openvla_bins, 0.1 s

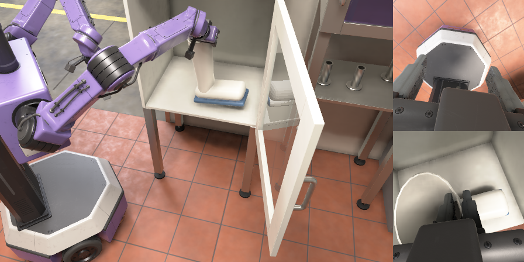R 53 -325 1216, 31 4 95, 92 25 -31, 15. L -348 -158 1234, 3 69 72, 46 63 -62, 94. Camera 1449, -2 -69 -72

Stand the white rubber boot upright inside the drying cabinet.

129 128 128 128 128 128 27 128 128 128 128 128 128 255
